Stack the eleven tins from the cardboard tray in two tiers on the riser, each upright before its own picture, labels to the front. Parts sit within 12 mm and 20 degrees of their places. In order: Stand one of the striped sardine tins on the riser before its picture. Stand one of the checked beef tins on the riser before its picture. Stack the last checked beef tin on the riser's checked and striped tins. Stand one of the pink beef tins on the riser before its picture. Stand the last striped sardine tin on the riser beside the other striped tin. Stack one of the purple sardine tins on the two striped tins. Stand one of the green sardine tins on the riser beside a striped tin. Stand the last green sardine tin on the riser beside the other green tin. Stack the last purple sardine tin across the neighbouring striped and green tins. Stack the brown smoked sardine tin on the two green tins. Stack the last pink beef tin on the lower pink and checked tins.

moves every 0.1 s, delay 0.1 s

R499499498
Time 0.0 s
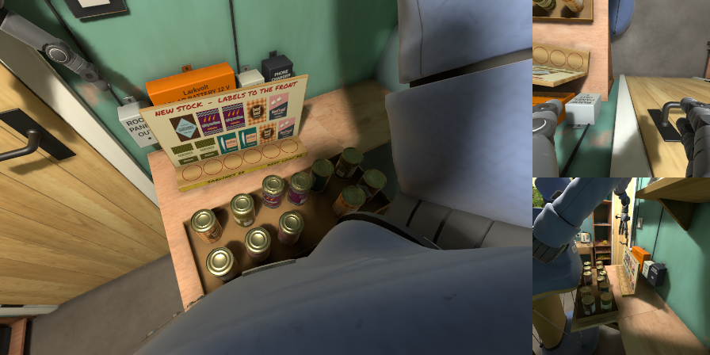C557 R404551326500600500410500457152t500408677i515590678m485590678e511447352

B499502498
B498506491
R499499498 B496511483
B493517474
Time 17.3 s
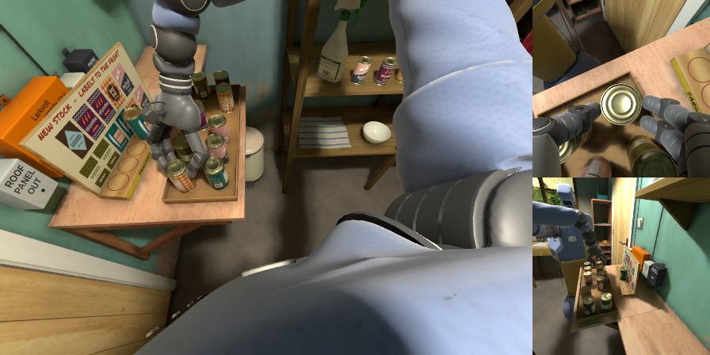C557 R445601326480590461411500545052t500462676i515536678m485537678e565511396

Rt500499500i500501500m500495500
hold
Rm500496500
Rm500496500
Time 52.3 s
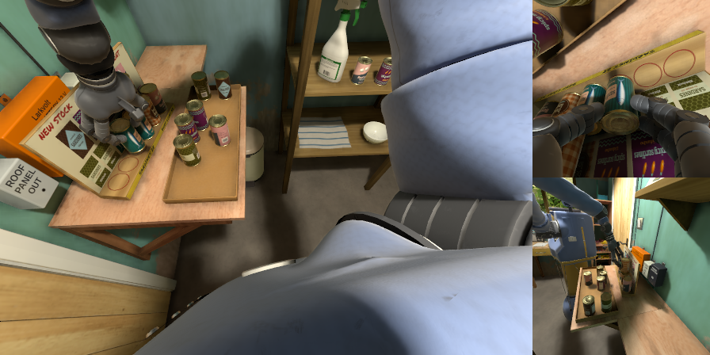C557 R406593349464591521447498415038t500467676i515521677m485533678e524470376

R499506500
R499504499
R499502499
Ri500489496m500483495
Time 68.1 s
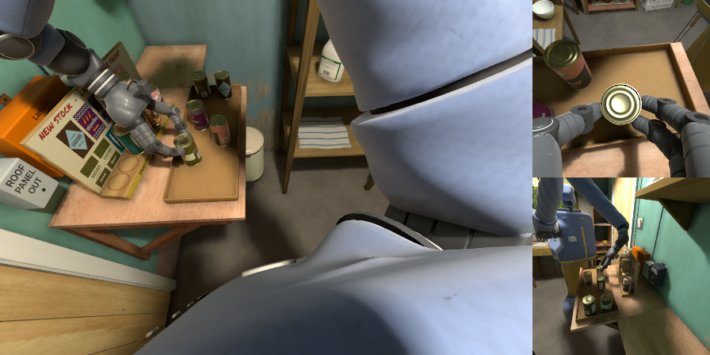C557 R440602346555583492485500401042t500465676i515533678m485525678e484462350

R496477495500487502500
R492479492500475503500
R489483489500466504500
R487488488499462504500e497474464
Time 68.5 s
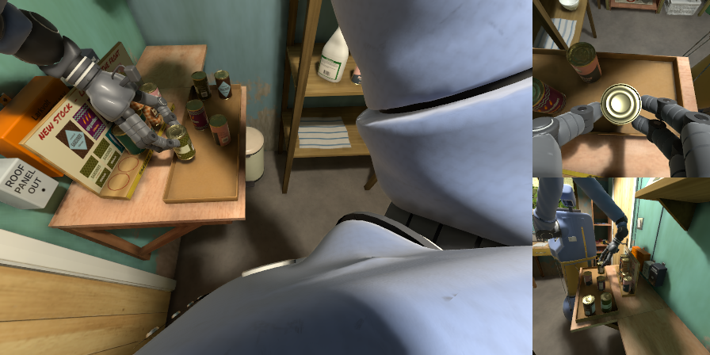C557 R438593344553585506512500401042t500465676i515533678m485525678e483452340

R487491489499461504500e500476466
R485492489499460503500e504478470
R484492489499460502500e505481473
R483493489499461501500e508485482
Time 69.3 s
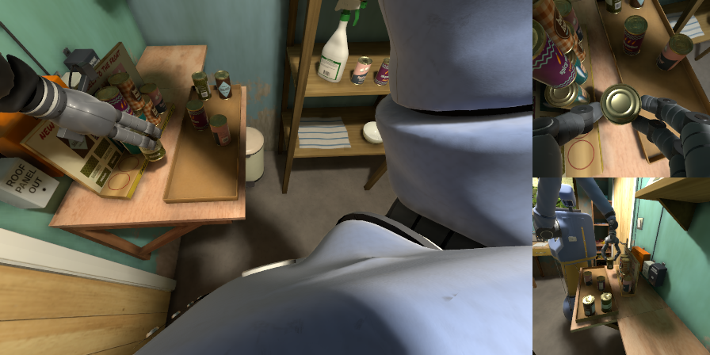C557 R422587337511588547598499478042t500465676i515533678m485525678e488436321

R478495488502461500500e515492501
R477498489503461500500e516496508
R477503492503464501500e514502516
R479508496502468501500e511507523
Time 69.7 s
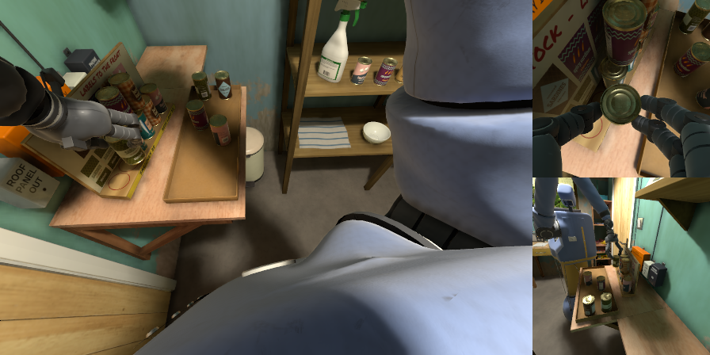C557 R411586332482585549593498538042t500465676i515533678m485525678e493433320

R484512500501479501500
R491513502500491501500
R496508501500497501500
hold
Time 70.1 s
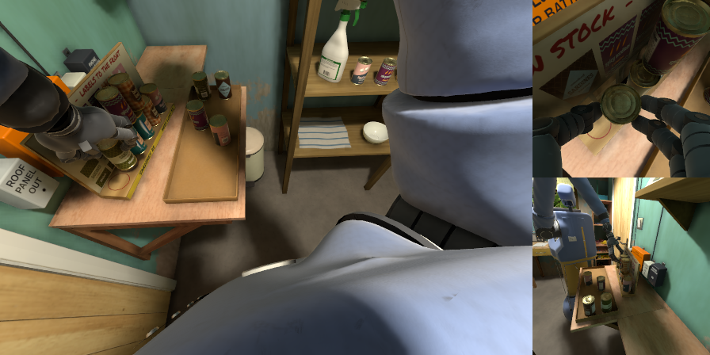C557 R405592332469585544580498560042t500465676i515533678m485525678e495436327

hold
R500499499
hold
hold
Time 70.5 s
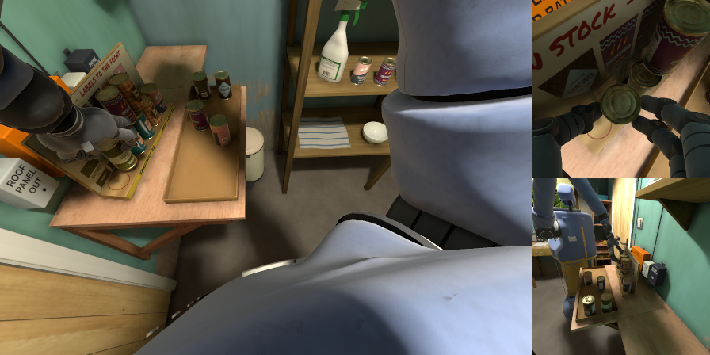C557 R405592332469584544579498561042t500465676i515533678m485525678e495437328

R499500499
hold
R500499499
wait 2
R498503501500498500500
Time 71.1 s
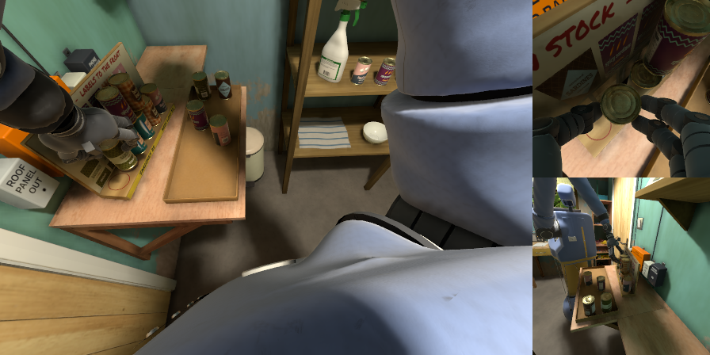C557 R405592333469584543580498561042t500465676i515533678m485525678e495437328

R497507503500495500500
R497508504500495500500
R498507503501497500500
R499506500
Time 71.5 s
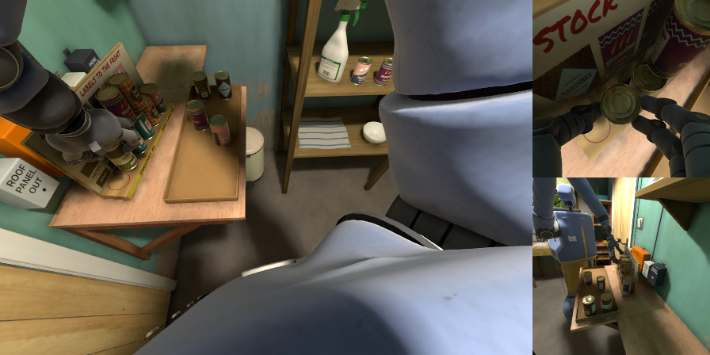C557 R404595334466585541576499565042t500465676i515533678m485525678e495439332

R500504498500499500500
R500502498
R500500499
hold
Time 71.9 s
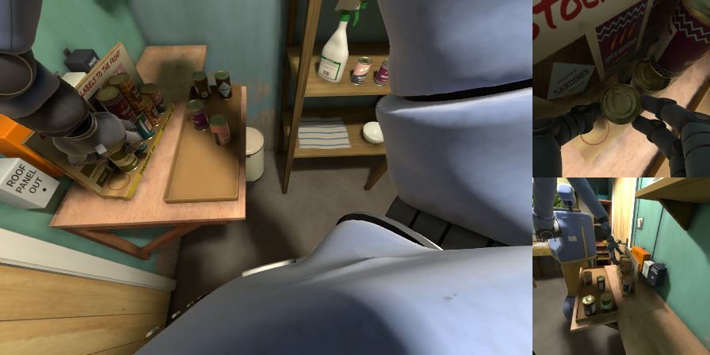C557 R404598335466584541575498566042t500465676i515533678m485525678e494441334

hold
Rt500510498i500491498m500493498
Rt500499500i500499500m500499500
Rt500498500i500501500m500501500
Rt500498500i500503500m500503500
Rt500497500i500504500m500504500
R499500499
Ri500501500m500504500
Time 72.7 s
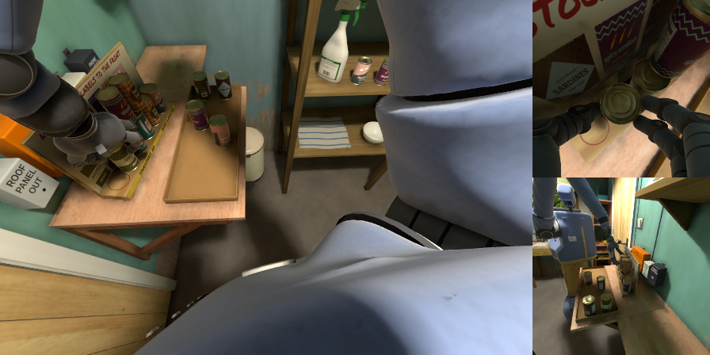C557 R404598335466584541575498566048t500462676i515536678m485528678e493441334

Rt500501500m500508500
hold
hold
hold
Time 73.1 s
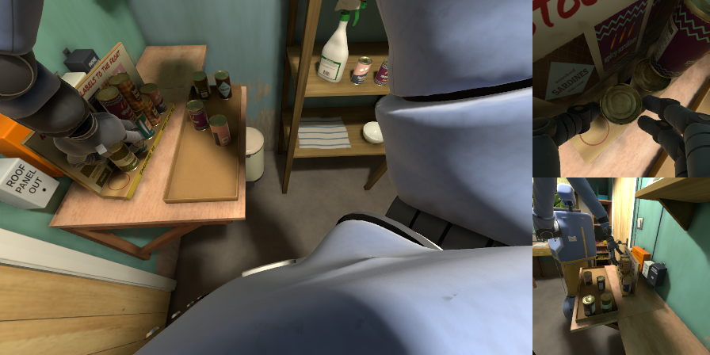C557 R404598335466584541575498566053t500461676i515537678m485535678e493441334

hold
hold
R500498498
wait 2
R499499498
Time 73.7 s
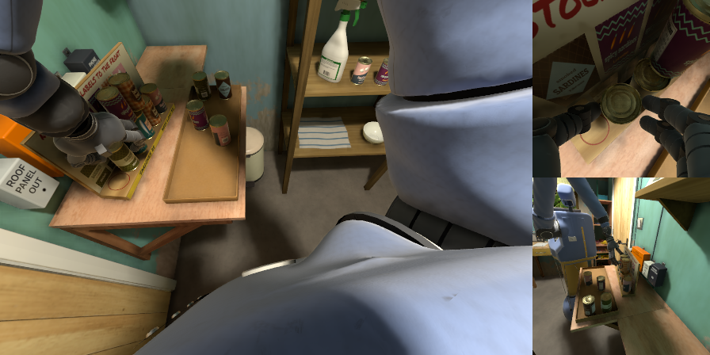C557 R404598334466584541575498566054t500461676i515537678m485537678e494441334

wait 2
R501490497e506494495
R504480496500501500500
R509473496500506499500
R516473500500514499500
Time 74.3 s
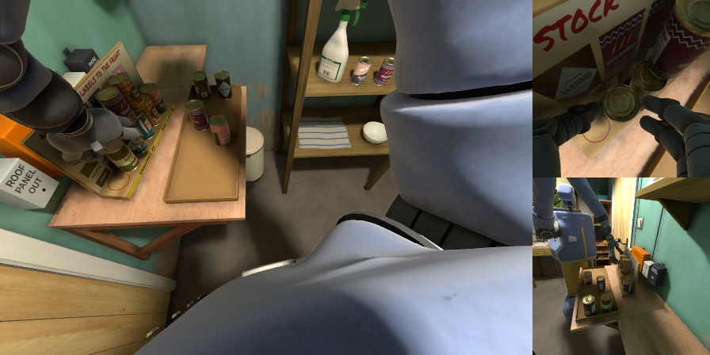C557 R404595334466584541575498566054t500461676i515537678m485537678e497438331

R524480506499526499500e501487478
R530489512498536498500e491492477
R531496517498541497500
R530499519498543497500
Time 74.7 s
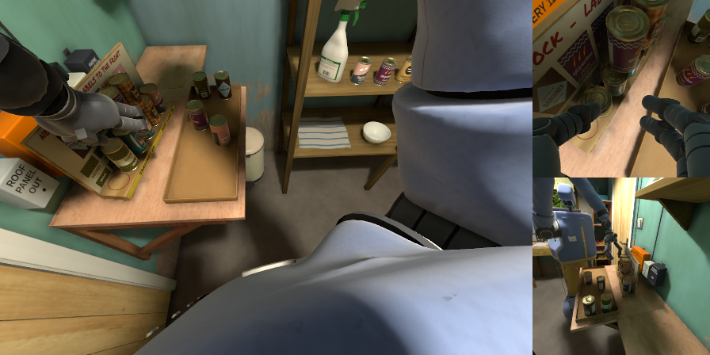C557 R415585337484586549594498534054t500461676i515537678m485537678e498432322

R527500520498543497500e483510504
R524501521498542498500e485513510
R521501522498542498500e488517518
R519501524497543498500t500499500e491520526
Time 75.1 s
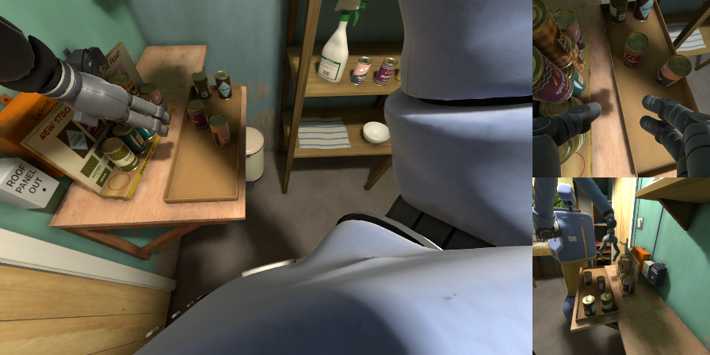C557 R428585346517588545596496471053t500461676i515537678m485537678e494435324

R516502525497542499500e495523531
R513503526497542499500e499525535
R511503528497542499500
R510503529497542500500
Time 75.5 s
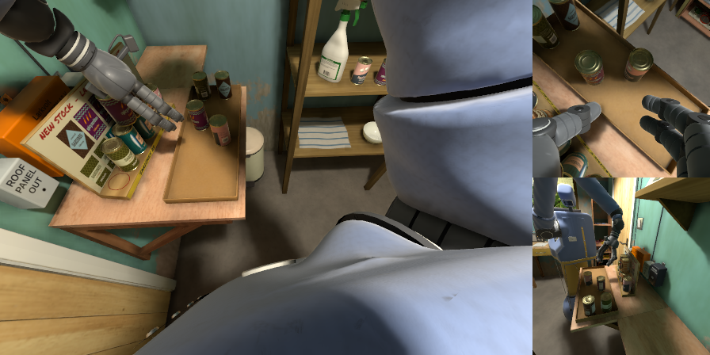C557 R436586357541589520558492419054t500461676i515537678m485537678e493444338

R509504529497542501500
R508504529497542502500e526531546
R507504528497541502500e534531545
R506504529498541503500e543535548
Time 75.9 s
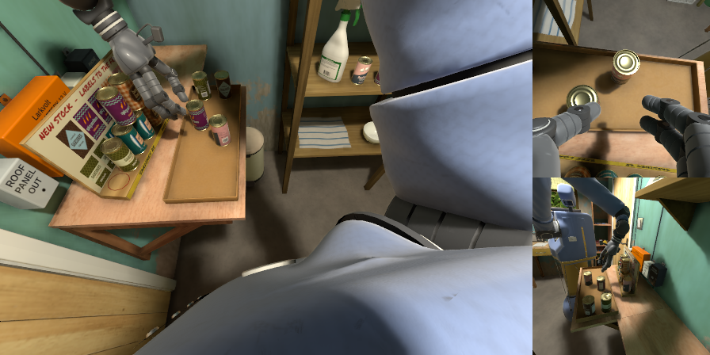C557 R440588369541590487497487401054t500461676i515537678m485537678e503457357

R506505530499542503500e552537547
R506506531499542503500e556530537
R505505533500541503500e557529531
R504504536502540502500e556535530
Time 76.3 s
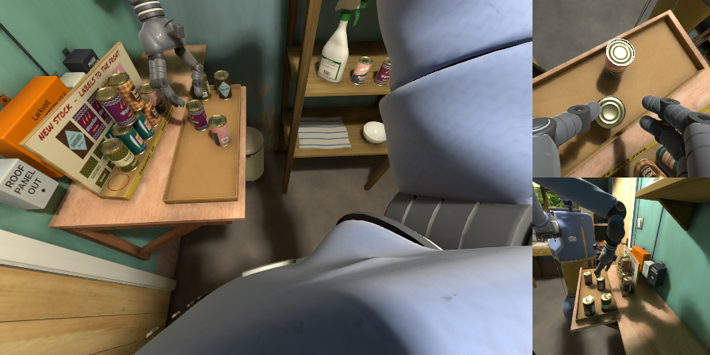C557 R442591382520591464438483423054t500461676i515537678m485537678e525470376

R501502541502536500500e538532523
R498500547502532497500e515524514
R494498550501524494500e483513505
R492496548499515492500e455503496
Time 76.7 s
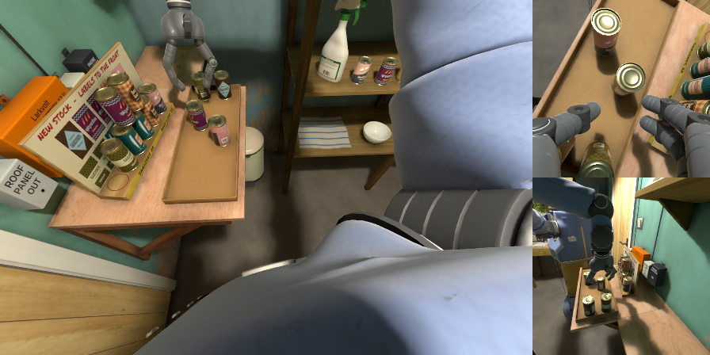C557 R442592401499592460407485468054t500461676i515537678m485537678e541482385

R491495540499508492500e437493487
R492495533499504492500e431492481
R495496525500501494500
R496498519500499495500
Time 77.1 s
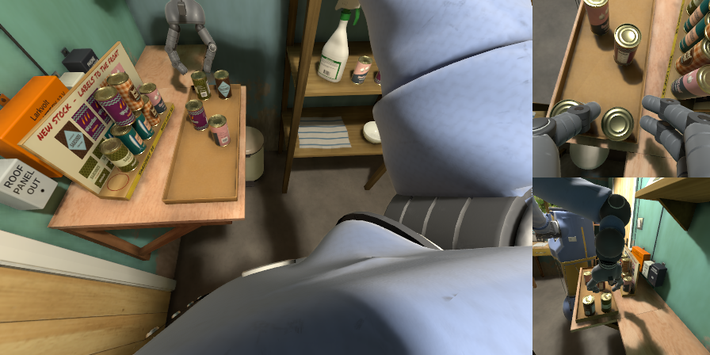C557 R439591420503590457401496484054t500461676i515537678m485537678e519481381

R497499510
hold
hold
hold
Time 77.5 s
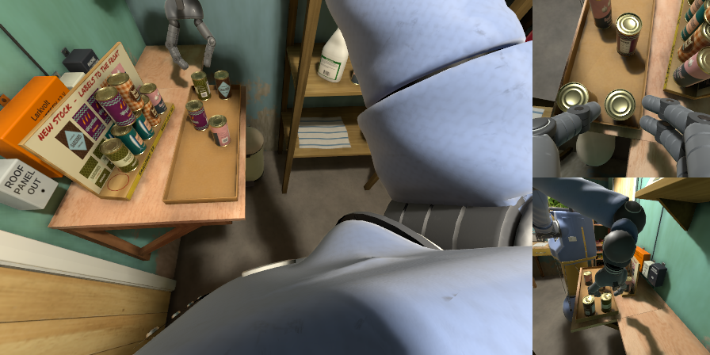C557 R439591426507590456401500484054t500461676i515537678m485537678e505482376

hold
hold
hold
R499499497
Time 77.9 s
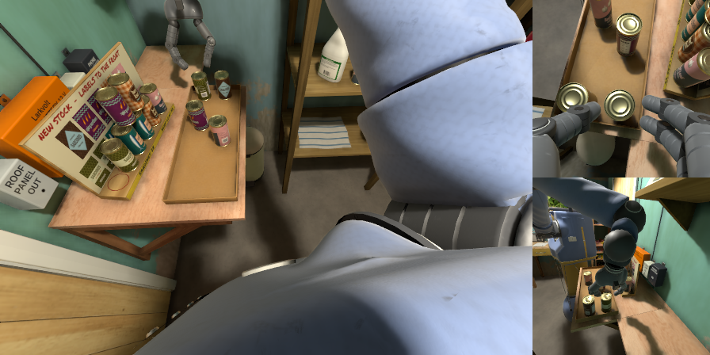C557 R438591426507590457401500483054t500461676i515537678m485537678e505482376

hold
hold
hold
R502506498500502500500
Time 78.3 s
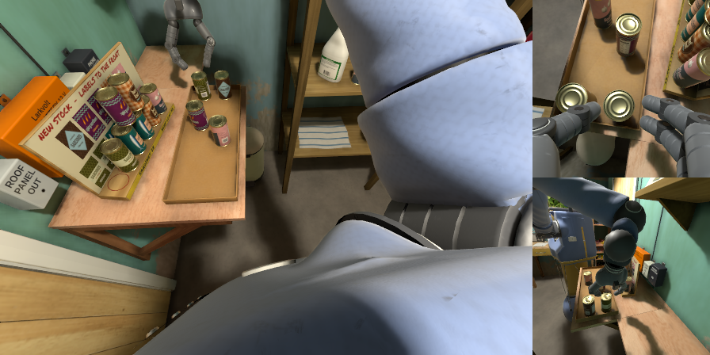C557 R438591426507590457401500483054t500461676i515537678m485537678e505482376

R503513498500504500500e509509508
R503516499e507509507
R501514498
R499513498
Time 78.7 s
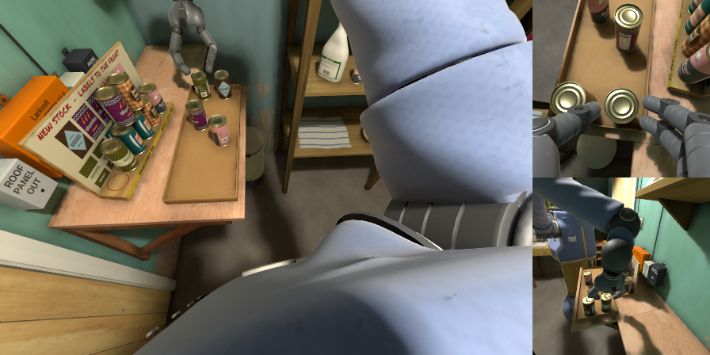C557 R439597426506590456401500487054t500461676i515537678m485537678e508483379

R499512498
R500507498
hold
hold
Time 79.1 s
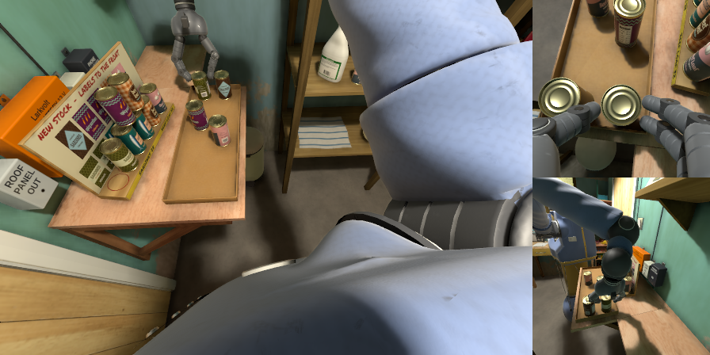C557 R439601425506590456401500487054t500461676i515537678m485537678e510487381

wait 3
R500499499
hold
R500498499
hold
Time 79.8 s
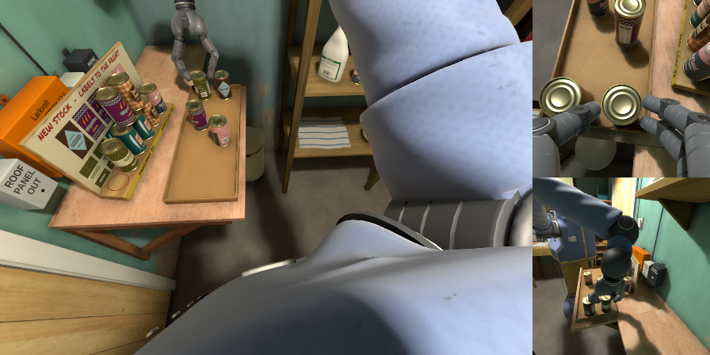C557 R439601426506590456401500487054t500461676i515537678m485537678e510487381

hold
R500499498
Rt500504500i500495500m500495500
hold
Rt500504500i500499500m500495500
Rt500499500i500501500m500495500
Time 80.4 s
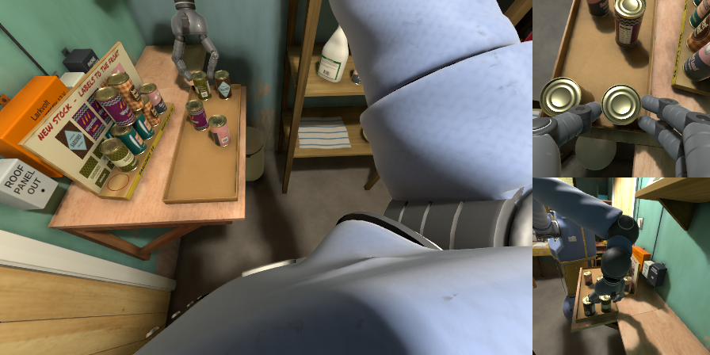C557 R439601426506590456401500487049t500463676i515535678m485534678e510487381

Rm500495500
Rm500495500
Rm500495500
Rm500495500
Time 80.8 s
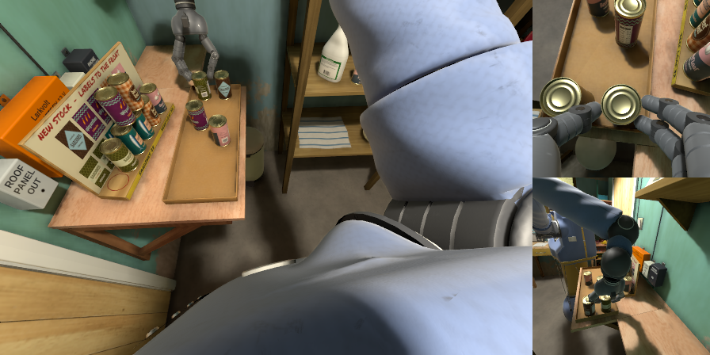C557 R439601426506590456401500487047t500462676i515536678m485528678e510487381

Rm500495500
Rt500506499i500494499m500496499
Rt500514497i500489498m500491497
Rt500520495i500485496m500487495
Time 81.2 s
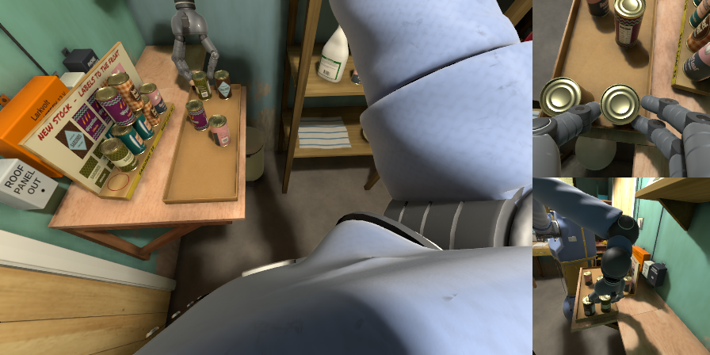C557 R439601426506590456401500487045t500462676i515535678m485525678e510487381

Rm500487495
Rt500520494i500484496m500486495
Rt500519495m500486496
hold
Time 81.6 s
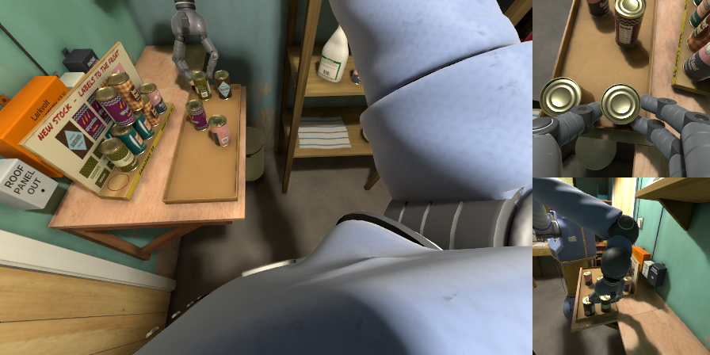C557 R439601426506590456401500487041t500465676i515533678m485524677e510487381

hold
R500489499
R501479497
R506474488501495501500
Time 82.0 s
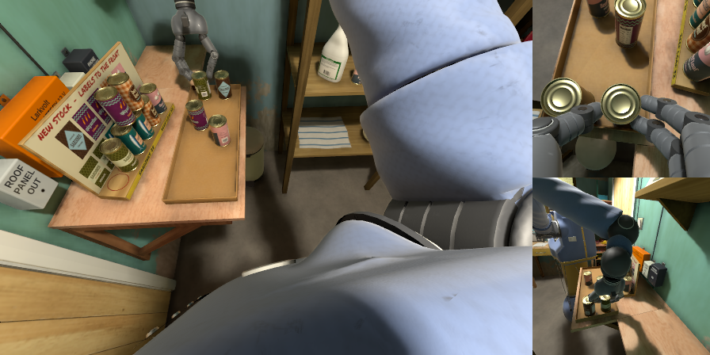C557 R439600426506590456401500487041t500465676i515533678m485523678e510486380

R513473478502488502500
R518472470503481504500
R520472462503475505500
R520474457502471504500
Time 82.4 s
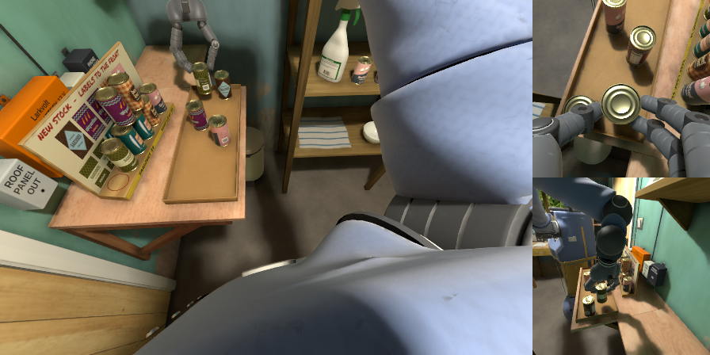C557 R444589418509591461405497470041t500465676i515533678m485523678e518473376

R516477455501468504500e510468478
R509479453500464503500e500469475
R505482452500461502500e492472474
R498486452499460501500e485476474
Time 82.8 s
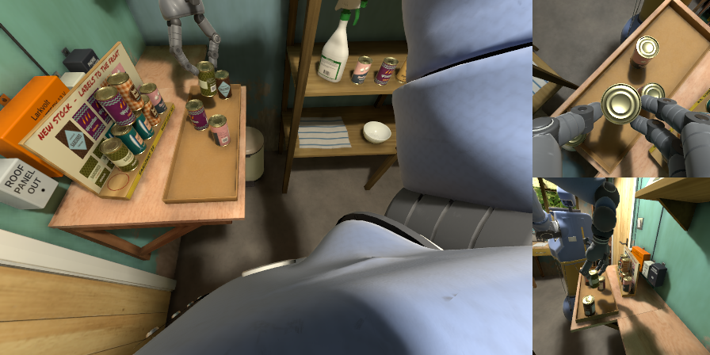C557 R452579399520593471431492428041t500465676i515533678m485523678e526456365

R493490452499460500500
R488493453500459500500
R485496453500459499500
R483498454500460499500e478488477
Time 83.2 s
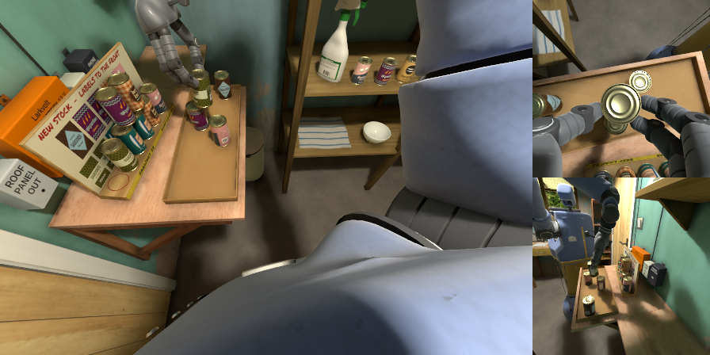C557 R450575379532594488487492401041t500465676i515533678m485523678e519444351

R480499453500460499500e481491480
R478501455501460500500e479487472
R476503454501459500500e479485467
R475503454501459500500e481486467
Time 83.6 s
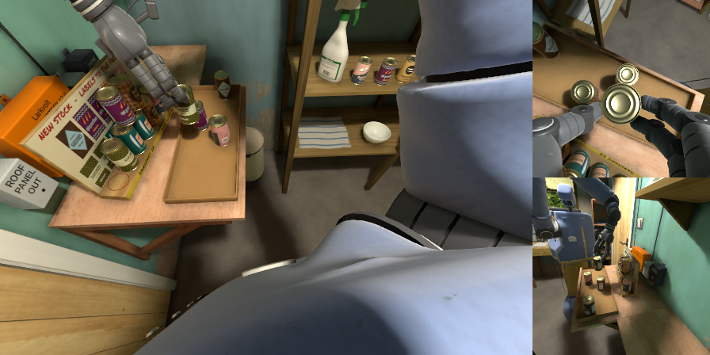C557 R442575360534593511547493412041t500465676i515533678m485523678e510437339

R475503456501460500500e485488470
R474505458501460501500e487490473
R472506460501460501500e490492477
R470506462501460501500e491494481
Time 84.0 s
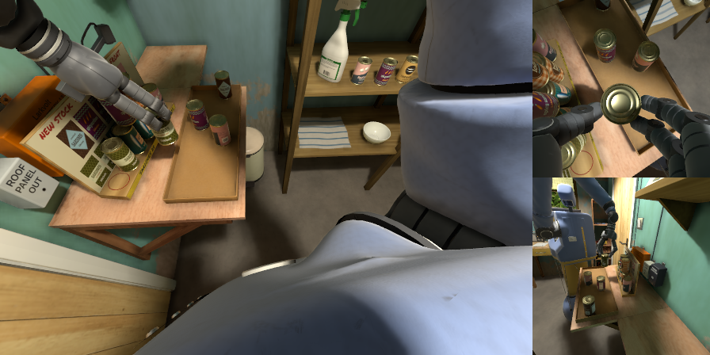C557 R431578341521592532591494458041t500465676i515533678m485523678e502431324

R469507464501460502500e494496486
R468509466501460503500e495498493
R468510469501461503500e495502499
R471512476501466502500e495506506
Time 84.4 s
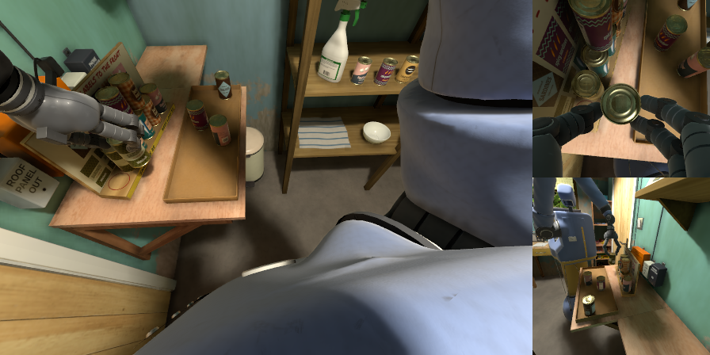C557 R416582325496592540598496520041t500465676i515533678m485523678e498429315

R475514483500473502500e493509512
R482514491499483502500e492510514
R489513498499491502500e493510513
R494507500e496507509
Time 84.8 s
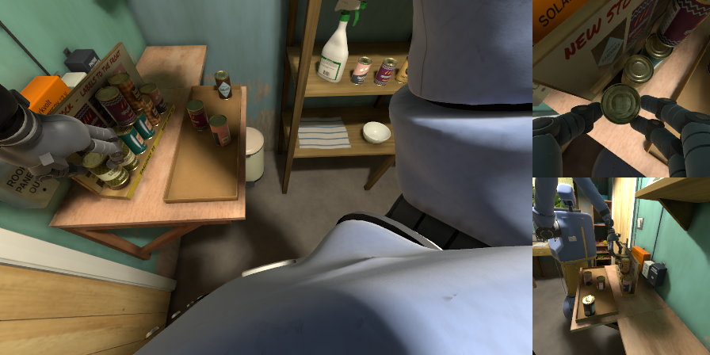C557 R405589317479591535582497558041t500465676i515533678m485523678e494432317

R498501500500499501500
hold
hold
hold
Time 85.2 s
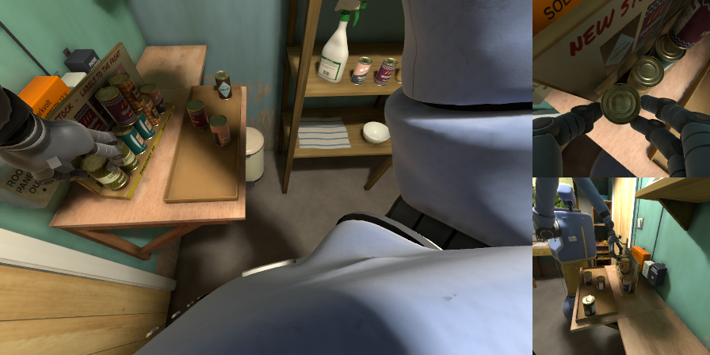C557 R404591317476591534579498561041t500465676i515533678m485523678e493433319

R500499499
R500499499
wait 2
R498504501500502500500
R497508503500503500500
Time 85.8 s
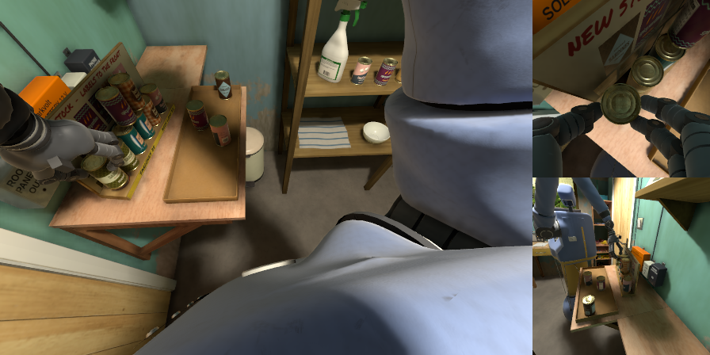C557 R404591317476591534579498561041t500465676i515533678m485523678e493433319

R496509503500502500500
R497508502
R499507500501501500500
R500505499
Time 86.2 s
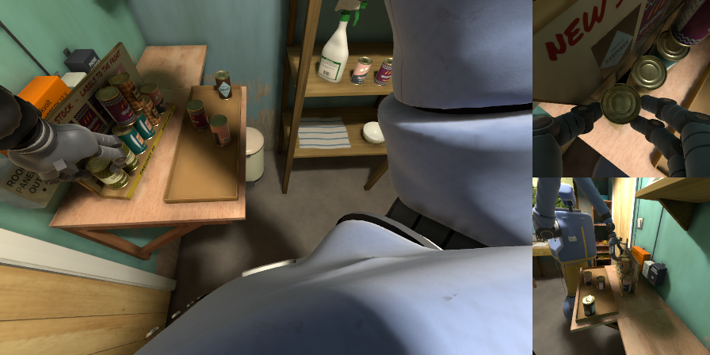C557 R403595319477591535581498558041t500465676i515533678m485523678e489436321

R500502498
hold
hold
Rt500514496i500488497m500491497
